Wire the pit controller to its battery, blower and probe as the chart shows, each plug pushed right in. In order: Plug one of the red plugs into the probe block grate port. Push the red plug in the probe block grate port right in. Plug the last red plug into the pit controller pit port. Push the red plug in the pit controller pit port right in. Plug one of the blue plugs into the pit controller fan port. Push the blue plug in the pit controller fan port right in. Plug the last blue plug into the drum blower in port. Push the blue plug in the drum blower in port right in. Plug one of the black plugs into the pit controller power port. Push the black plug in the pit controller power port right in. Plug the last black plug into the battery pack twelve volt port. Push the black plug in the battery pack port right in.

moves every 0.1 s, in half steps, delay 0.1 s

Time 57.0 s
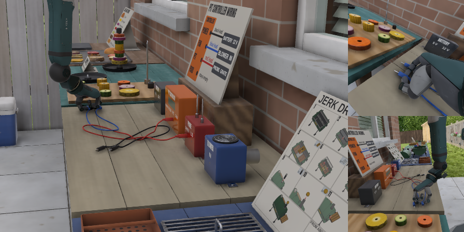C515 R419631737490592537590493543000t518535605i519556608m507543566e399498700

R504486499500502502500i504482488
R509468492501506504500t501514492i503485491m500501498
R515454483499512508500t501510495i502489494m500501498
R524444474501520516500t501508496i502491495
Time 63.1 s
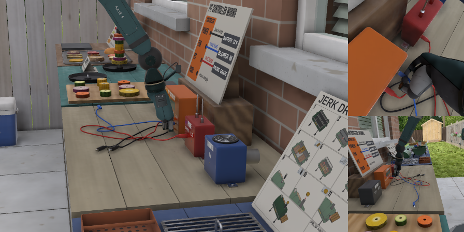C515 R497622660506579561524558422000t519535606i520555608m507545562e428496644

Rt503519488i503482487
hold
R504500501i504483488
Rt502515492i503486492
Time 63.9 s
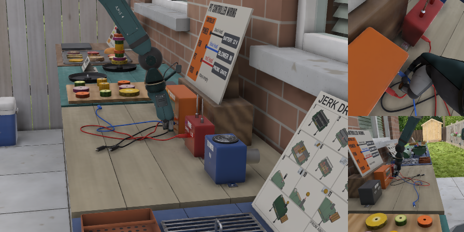C515 R497622660506579561524558422001t518535606i518556608m507545562e428496644

R494500499500502502500
R490500500t500500499i500504499m500499502
R486500500500502502500t500502499m500499506
R488500500i500501500
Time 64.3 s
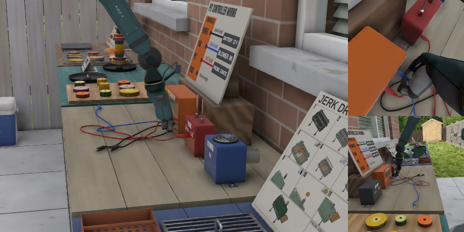C515 R496622660506579561523558422008t518530607i518560608m507545563e428495644

R492500499m500500506
Rt499500500m500500506
Rt499500501
hold
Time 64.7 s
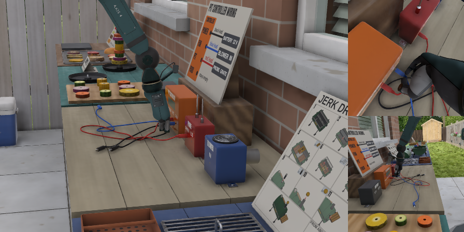C515 R494622660506579561522559422006t518532606i518561608m507544571e428494644

Rt500505501i501494500m500500502
R502502502t500505500
R505502503500502500500i500494500
R503502506i500494499
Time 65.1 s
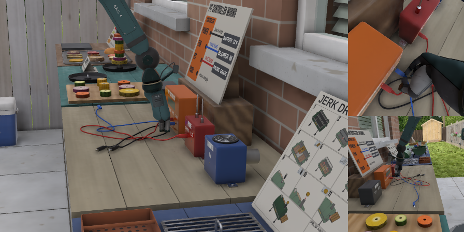C515 R494622660506579561522559422000t518535607i519557608m507544574e428494644

R503500504500500500500i500500499
Rt501501498i501495497
R505500503t502509494i503488493m500500497
R509500505t502516489i504481488
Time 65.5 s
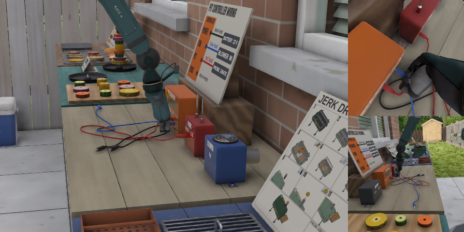C515 R495623660506579561521559422000t517536606i519556608m507544574e428495644

R511498506t502518489i504481487m500500497
R515496505m500500497
R519496507m500500497
R521494506t503518489m500500497
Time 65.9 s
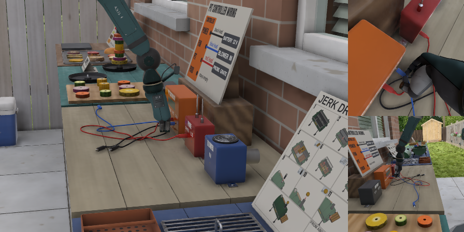C515 R495623661506579561521559422000t518538605i519554607m507544571e428496645

R524492508m500500497
hold
Ri504481487m500500497
R523494506
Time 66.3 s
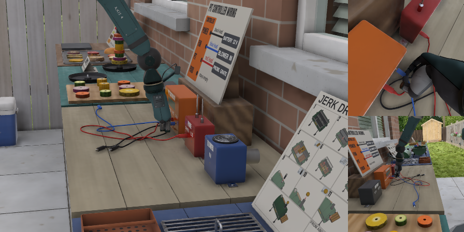C515 R495623661506579561520559422000t517538605i519554607m507544567e428496645

Rm500500497
hold
R525492506
hold
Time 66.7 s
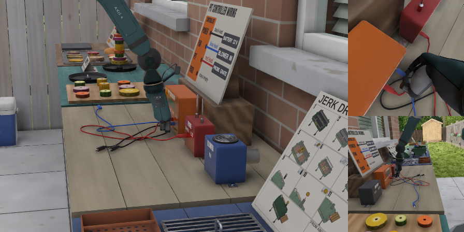C515 R495623661506579561520559422000t517538605i519554607m507544564e428496645

R525492506
Rm500501499
R519494505
hold
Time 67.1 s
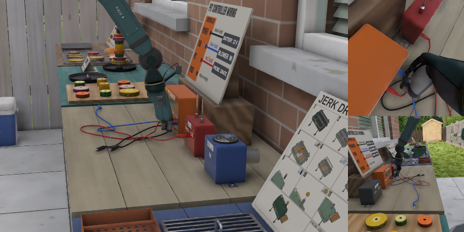C515 R496623661506579561520559422000t517538605i519554608m507544563e428497645

hold
R514496502500500500500t503515490i504483489m500500501
R509498503t502506497i502494495m499499505
R505500503t501494500i499507499m499499506
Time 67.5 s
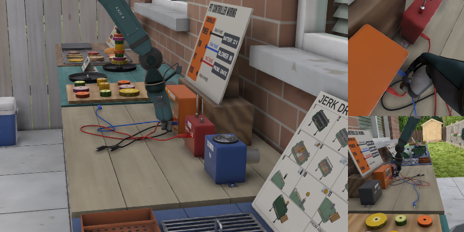C515 R496623660506579561520559422000t517538606i519554608m507545562e428497645

R502500502t500490502i498512500m500499509
R500500502t500489502i498513501m500499507
R496500499i498509501m500500502
R492492491500502500500i500502500m500500503
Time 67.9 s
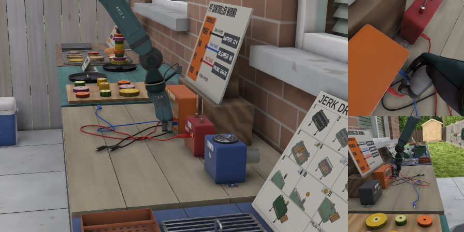C515 R496623661506579561520559422009t517530607i518565607m506543572e428496645

R485480482t500500499
R466460479499494494500i500498500m500500502
R444444481498484488500
R429448500495476485500
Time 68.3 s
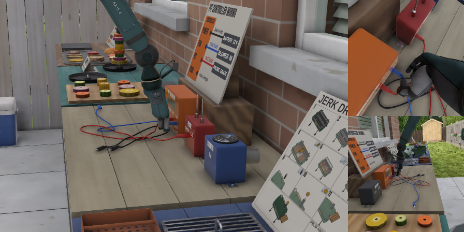C515 R493619658507579561522558422013t518527606i517567608m506543574e427489643

R425466523495470485500
R426482539495466485500
R427488549495466485500
R428492551495466485500
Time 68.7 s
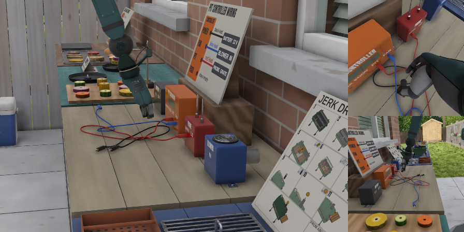C515 R477610661504580560545552427012t518528606i517566608m506543574e421475645

R430494551495466485500
R432494550495466485500
R432494552495466485500
R432494552495466485500
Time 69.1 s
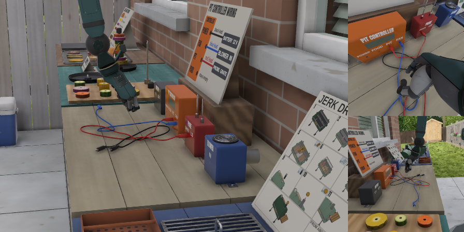C515 R462609671499582557568542440012t518528606i517566608m506543574e417470651

R434494552495466485500
R436494550495466485500
R436494550495466485500
R436494550495466485500
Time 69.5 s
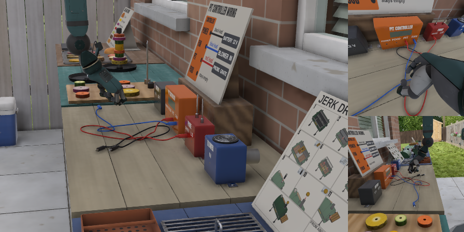C515 R448608681495585552585531458012t518528606i517566608m506543574e414468659

R436496550495466485500
R437496547495466485500
R437494547497466484500
R437494545497466484500
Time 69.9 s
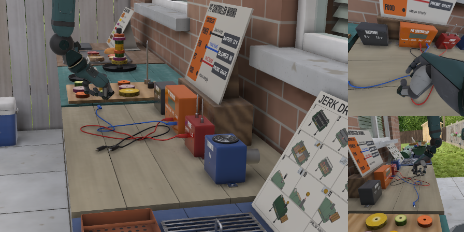C515 R434606690493588547596519481012t518528606i517566608m506543574e410468668

R437496545497466484500
R439496545497466484500
R439496545499466484500
R438494543499466484500
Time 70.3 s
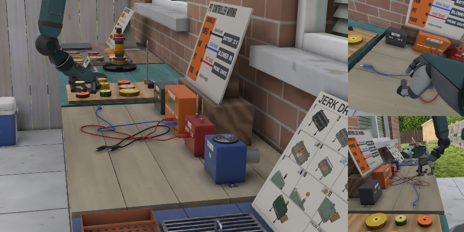C515 R421605699492590543600506505012t518528606i517566608m506543574e406470678

R442494542499468484500
R451496535500474488500
R464498525501480492500
R480498514
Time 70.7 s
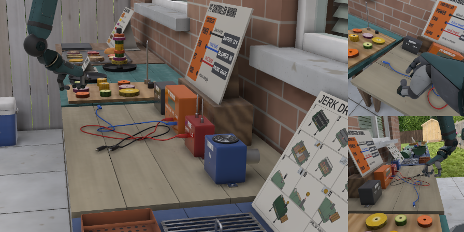C515 R410604707493591540596495528012t518528606i517566608m506543574e400473687

R493500505502496498500
R498500502
hold
hold
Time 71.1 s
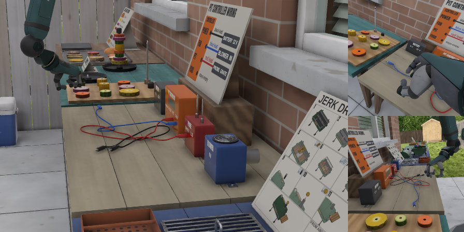C515 R407604709494592540594492533012t518528606i517566608m506543574e399473689

hold
B504500499
B516500499
B532500500
B545500500
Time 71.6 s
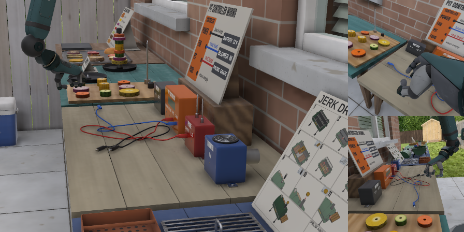C515 R409604710494591540594492532012t518528606i517566608m506543574e401473691

B552500500
B551500500
B544500500
B531500500
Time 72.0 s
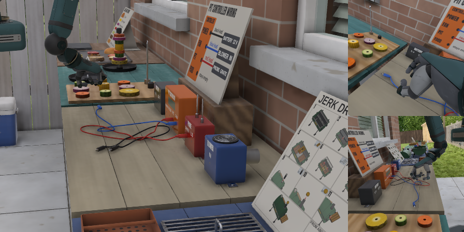C515 R426604723494591540594493532012t518528606i517566608m506543574e417473703

B515500500
R497498496500500500500
hold
hold
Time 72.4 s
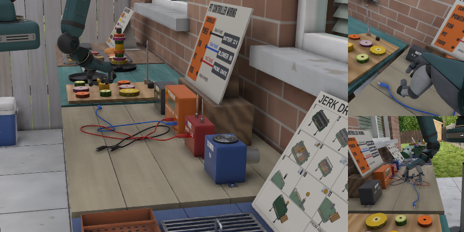C515 R432604728493592540594493532012t518528606i517566608m506543574e424473708

R502500502
hold
hold
hold
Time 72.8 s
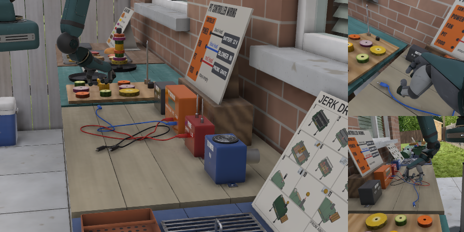C515 R432604728493592540594493532012t518528606i517566608m506543574e423473708

hold
R497532509500498500500
R495562515500496500500
R495576519500496502500
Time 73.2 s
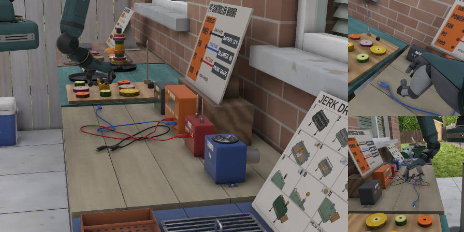C515 R432607728493592540594493533012t518528606i517566608m506543574e424476709

R497572519
R496552511500498500500
R497528507
R501510504
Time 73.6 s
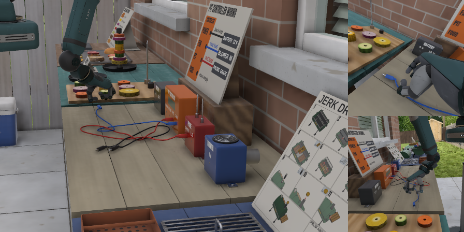C515 R431621732491591540593494535012t518528606i517566608m506543574e426491715

R500504500500500500500
hold
hold
hold
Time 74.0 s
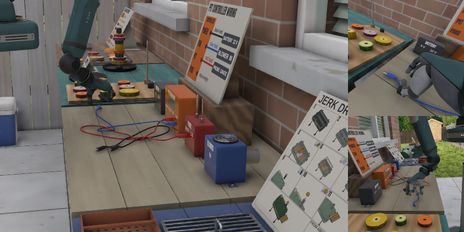C515 R431623732491591540593494536012t518528606i517566608m506543574e426493716

R496506513500496500500
R494512525500494500500
R490520536500492500500
R488526539500490498500
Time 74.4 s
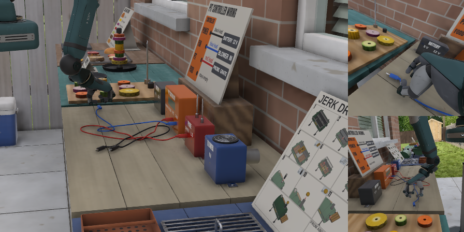C515 R430625736490591539592493538012t518528606i517566608m506543574e425494717

R491528528500492498500
R494524513
R497520505
R500514502
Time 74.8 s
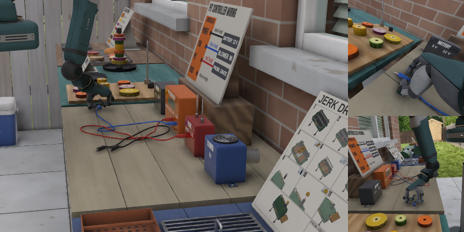C515 R428630741489591539590493543012t518528606i517566608m506543574e422499721

R500506500500500500500
hold
Rt499500501
Rt499499502
Rt500503501i501495500
R502504500t500504501
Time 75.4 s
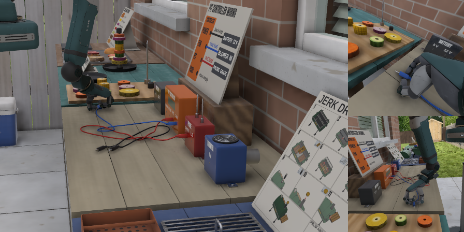C515 R428631741489591539590493543012t518528606i517566608m506543574e422500721

Ri501495500
Ri500495500
Rt499502501i500495500
Rt499502501i500495500
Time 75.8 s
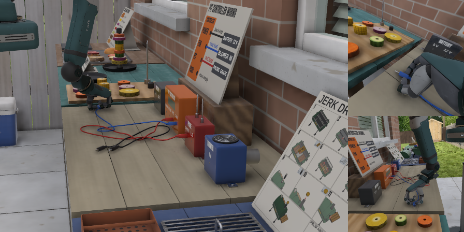C515 R428631741489591539590493543005t519532606i518560608m506543574e422500721

Rt499503501i501495500
Rt499503500i500499500
Rt500502499i501497498
Rt500510495i502490493m500500497
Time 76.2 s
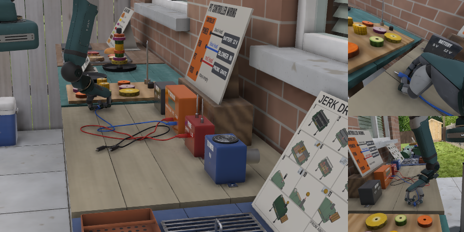C515 R428631741489591539590493543002t519534606i519557609m506543574e422500721

Rt501516490i503483488
Rt501518489i503483488m500500497
Rt502519489i504482488m500500497
Rm500500497
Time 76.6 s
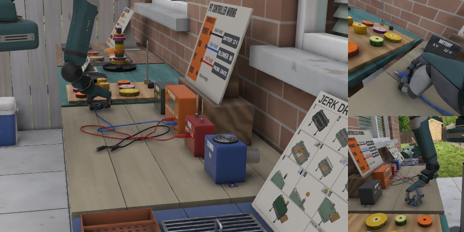C515 R428631741489591539590493543000t519535605i519556607m506543571e422501721

Rm500500497
Rm500500497
hold
Rm500500497
R500496500
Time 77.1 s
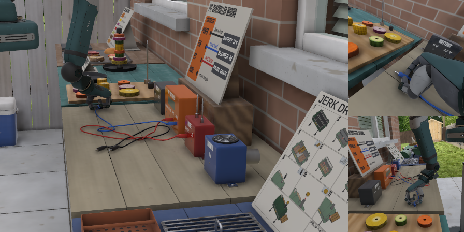C515 R428631741489591539590493543000t519535605i519555608m506543567e422501721

R502486500
R505470493500504500500t501517490i504483488m500501498
R509454480500506502500t500513493i503486491m500501498
R519438460499514504500t500509495i502490494m500501498
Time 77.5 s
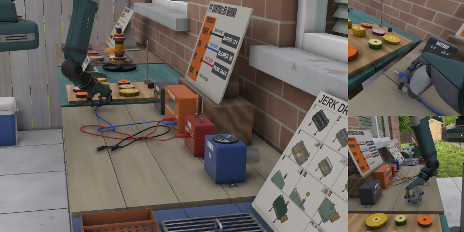C515 R429627740489591539591493541000t519535606i519555608m506544564e422497720

R528432440497520509500t500508496i502491495m500501498
R537448422495528509500t500510495i502489494m500501499
R543472409495532509500t501512493i503487492
R544490403497534509500t501514492i502485490
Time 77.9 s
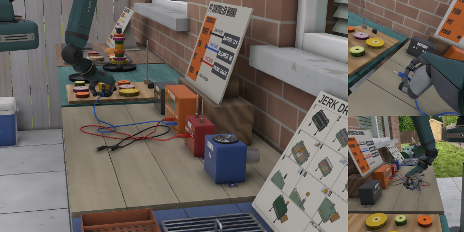C515 R435615726490592539597499526001t518535606i521555608m506545562e427483711

R543500399497536509500t502516490i501484488m500500501
R543504399497536507500t502518489i503483488
R544504401499538506500t502519488i504482487
R544504401499538508500
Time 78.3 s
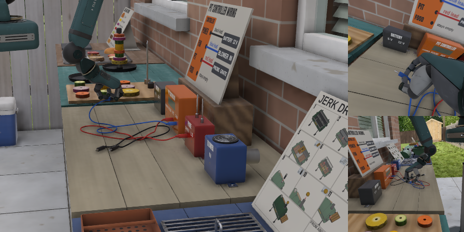C515 R444614706495592540600505499000t518535606i519555608m506545563e438481696

R544504401497536509500
R544502401499536506500
R544502401499538506500
R543502399499538508500
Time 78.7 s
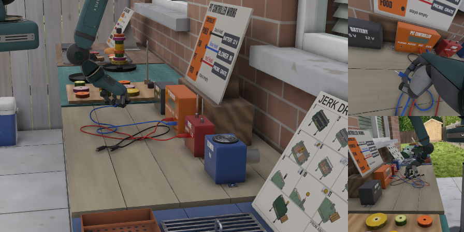C515 R453615686501591540595511472000t518535606i519555608m506545563e445480678

R545502397501536508500
R545504397501536506500
R545504395501536508500
R542502393501534508500
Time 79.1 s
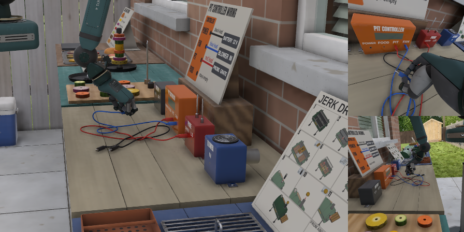C515 R463616665507591541584517448000t518535606i519555608m506545563e447478659

R544502393501532508500
R544502393501530508500
R544502393503530506500
R543502395503528506500
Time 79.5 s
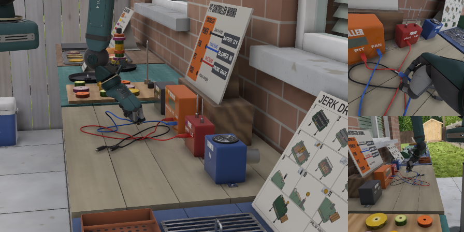C515 R472616643511591540568523430000t518535606i519555608m506545563e445475642

R541502395503526506500
R542502393503526506500
R541502395503524508500
R541502395505522507500
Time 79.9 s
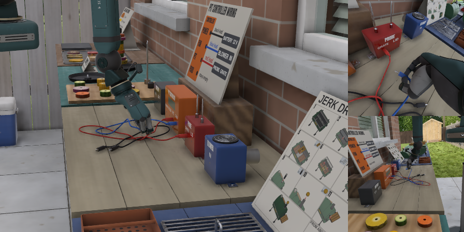C515 R482617622515590541551528419000t518535606i519555608m506545563e442476629

R541502395505522505500
R541502395505520505500
R543502395505518505500
R541502397505518505500
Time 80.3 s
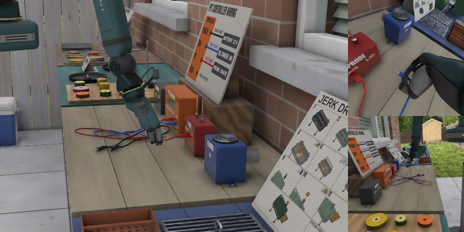C515 R491617600517589542537534413000t518535606i519555608m506545563e440479619

R541502397505518503500
R544504403505516503500
R546506413503512504500
R548510429503508504500
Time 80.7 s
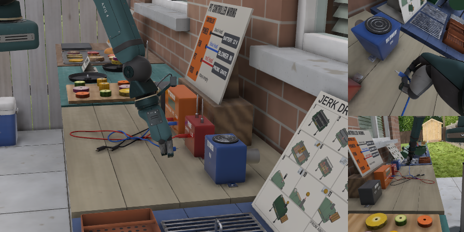C515 R501618580519588543524538411000t518535606i519555608m506545563e438488611

R547514445502504502500
R544516462500502500500
R538514473500502500500
R527510483
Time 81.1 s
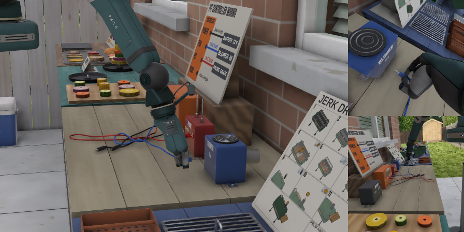C515 R511621569519588544521540411000t518535606i519555608m506545563e440501607

R518506489500500500500t503519489
Rt503517490i504483488
Rt503513492i503487491m500500499
R500500500t502509495i502491494
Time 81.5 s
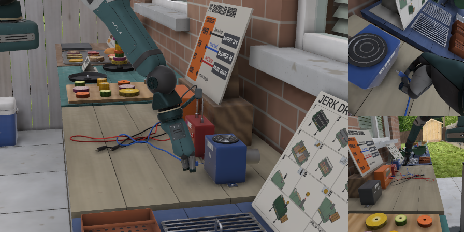C515 R514622567518588544520540411000t519535606i519555608m506545563e440507607

Rt501508496i502492495
hold
hold
hold
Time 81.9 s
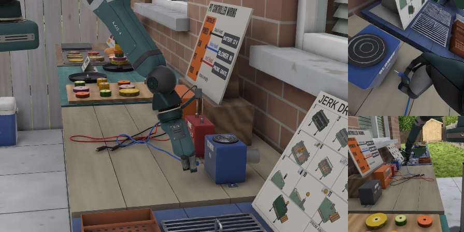C515 R514622567519588544520540411001t519535606i520555608m506545562e440507607

R506500501499490504500
R513500504497482507500
R515500503499486504500
R515500503
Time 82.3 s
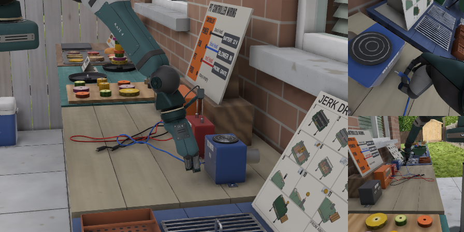C515 R516622568513589544526540412001t519535606i520555608m506545562e441510607

R513500504
R511498502
R507500503
R506500501
